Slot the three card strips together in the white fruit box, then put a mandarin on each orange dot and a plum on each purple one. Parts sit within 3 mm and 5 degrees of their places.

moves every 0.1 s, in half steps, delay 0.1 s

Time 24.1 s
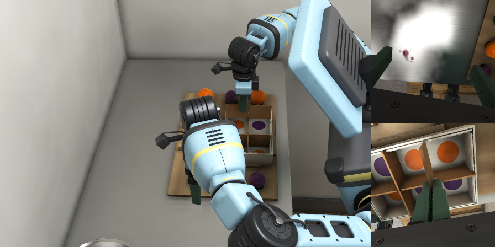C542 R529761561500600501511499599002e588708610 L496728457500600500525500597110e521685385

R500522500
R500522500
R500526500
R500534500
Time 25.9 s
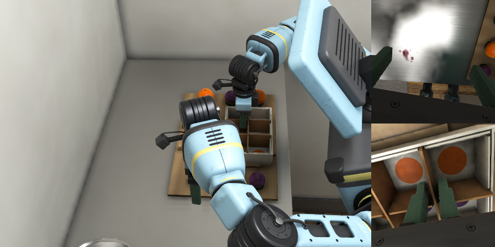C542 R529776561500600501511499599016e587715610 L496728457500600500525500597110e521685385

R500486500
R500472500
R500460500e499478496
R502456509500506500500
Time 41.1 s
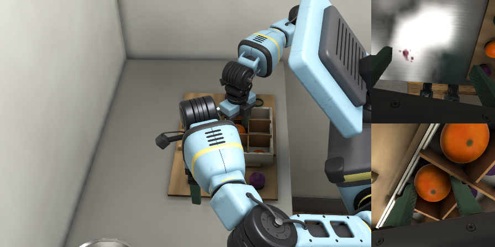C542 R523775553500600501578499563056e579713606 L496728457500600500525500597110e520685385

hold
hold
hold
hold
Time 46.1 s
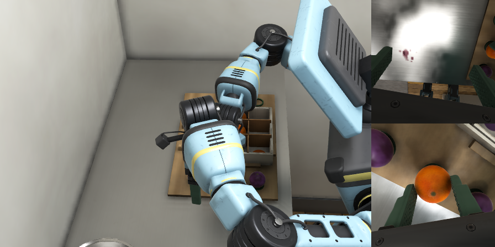C542 R511773507500600501578499563049e548708573 L496728457500600500525500597110e520686385

R521428519
R540438540
R563464562
R576488575e566488578
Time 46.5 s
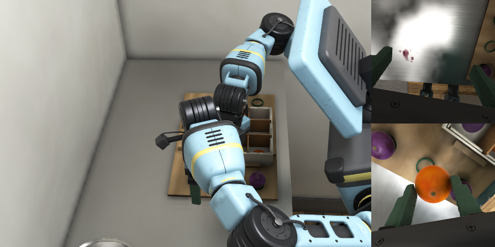C542 R516760511500600501578500563049e553701578 L495728457500600500525500597110e520685385

R579498578
R572504570
R558510559
R542512543
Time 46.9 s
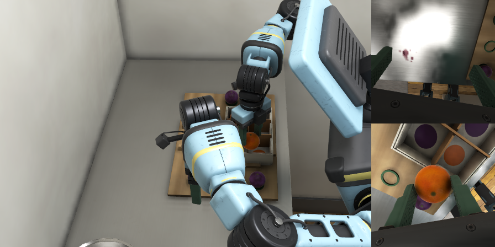C542 R532758527500600501578500563049e568701595 L496728458500600500525500597110e520685385

R527510527
R514506514
hold
hold
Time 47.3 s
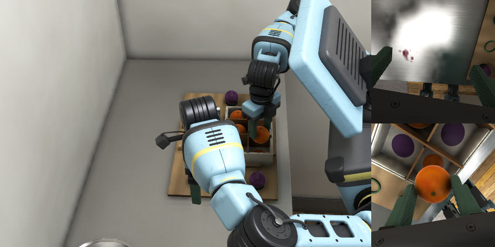C542 R539760534500600501578499563049e575703601 L496728457500600500525500597110e520685385

hold
hold
hold
R500514500
R497528500
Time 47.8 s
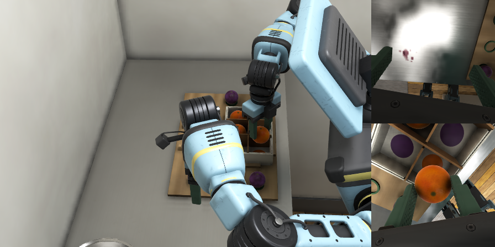C542 R539761534500600501578499563049e575703601 L496728457500600500525500597110e520685385

R497540500
R498544501e494514499
R500540500
R500532500
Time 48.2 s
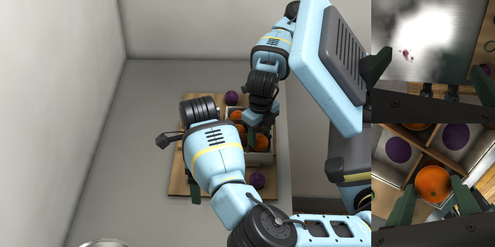C542 R538770534500600501578499563049e574707601 L496728457500600500525500597110e520685385

R500526500
R500518500
R500508500
hold
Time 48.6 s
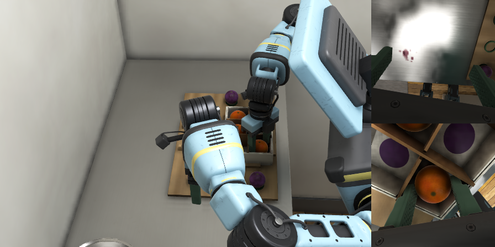C542 R538775534500600501578499563049e573710602 L496728457500600500525500597110e520685385

hold
R500500500502500499510
R500500500502500499503
hold
hold
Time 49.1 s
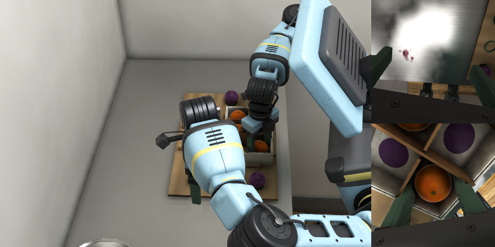C542 R538775534501600502578499563054e573710601 L496728457500600500525500597110e520685385

hold
hold
hold
R500490500
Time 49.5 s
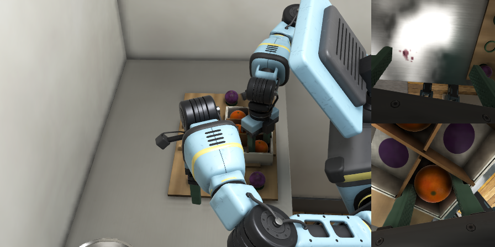C542 R538775534501600502578498563052e573710601 L496728457500600500525500597110e520685385

R500478500
R500466500
R499458496
R497458474
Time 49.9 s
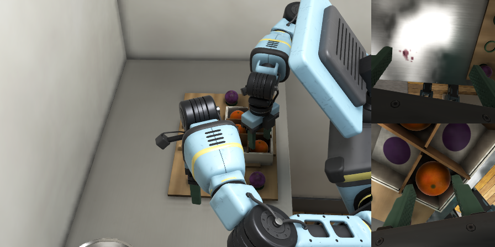C542 R538768534501600502578499563052e574707601 L496728457500600500525500597110e520685385

R493466447500500500516e463466461
R487484418
R485502399
R486508403
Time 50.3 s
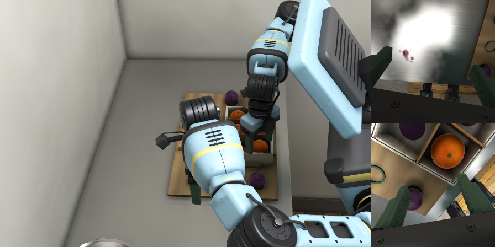C542 R536764520501600502578499563068e566702593 L496728457500600500525500597110e520686385

R488510422
R493506447
R495504468
R497502487
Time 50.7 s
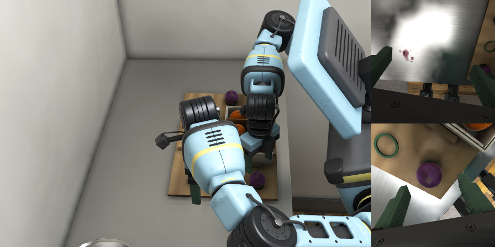C542 R534765505500600502578499563068e553701578 L496728457500600500525500597110e520686385

hold
R500500500
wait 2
R500510500500500500496
R498524501
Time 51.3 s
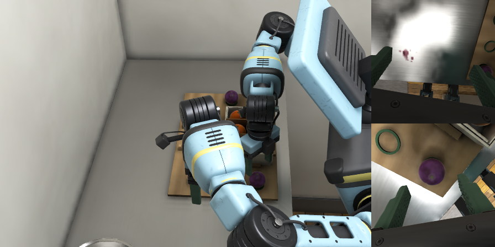C542 R534765504500600501578499563068e553701577 L496728457500600500525500597110e520686385

R497540500e492512496
R499550498500500500488
R499544498
R500532500
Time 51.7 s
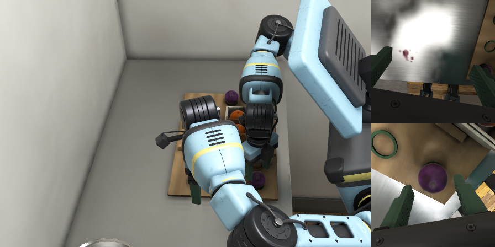C542 R533775504501600502578499562052e551706577 L496728457500600500525500597110e520686385

R500516500
hold
hold
hold
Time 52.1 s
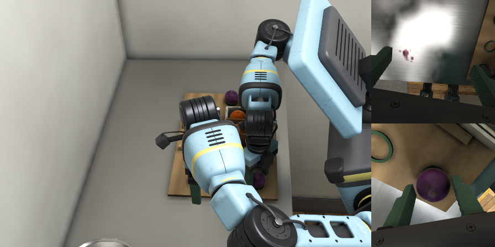C542 R533778504500600502578499563052e550707577 L496728457500600500525500597110e520686385

R500500500500500500497
R500500500500500500496
R500500500500500500497
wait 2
R500500500500500500497
hold
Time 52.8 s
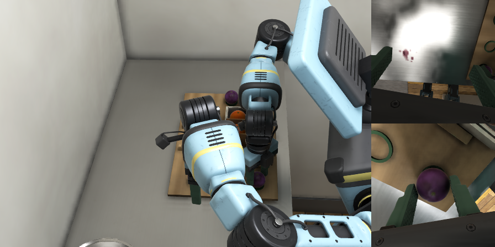C542 R533778504500600502578499563046e550707576 L496728457500600500525500597110e520686385

hold
R500494500
R500488500
R500472500
R500450500
